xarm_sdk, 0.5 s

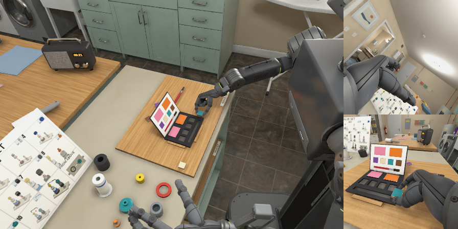R 391 -272 50, 26 58 -77, 91 -41 0, 12, tips 13 23 104, 12 58 106, 5 37 55, -8 35 49, -18 34 44. L 470 307 451, 69 -72 10, -67 -68 -29, 81, tips 13 10 103, 18 -89 104, 3 -89 105, -11 -90 102, -24 -88 86. Base. Camera 403 485 862, 11 -67 -73, -99 -8 -7
right.set_servo_cartesian([390.5, -272.4, 50.2, 179.9, -39.6, 65.8])
right.set_gripper_position(127)
right.move_thumb(12.9, 23.0, 104.4)
right.move_index(12.5, 58.0, 105.7)
right.move_middle(5.4, 37.2, 55.0)
right.move_ring(-8.1, 35.1, 49.1)
right.move_little(-18.1, 33.9, 44.5)
left.set_servo_cartesian([470.1, 306.6, 451.2, -71.8, -72.0, -153.7])
left.set_gripper_position(850)
left.move_thumb(12.7, 10.3, 103.3)
left.move_index(17.8, -89.0, 104.3)
left.move_middle(3.3, -89.5, 105.3)
left.move_ring(-10.6, -90.1, 102.1)
left.move_little(-23.6, -87.9, 85.7)
base.move(0.0, 0.0, 0.0)

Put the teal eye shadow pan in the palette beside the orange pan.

right.set_servo_cartesian([441.6, -219.1, 38.7, 180.2, -39.5, 70.7])
right.set_gripper_position(0)
right.move_thumb(13.2, 32.6, 102.6)
right.move_index(13.5, 48.1, 103.3)
right.move_middle(5.4, 37.3, 53.2)
right.move_ring(-8.8, 36.2, 47.3)
right.move_little(-18.1, 34.9, 43.7)
left.set_servo_cartesian([470.7, 307.1, 450.8, -71.7, -72.0, -153.9])
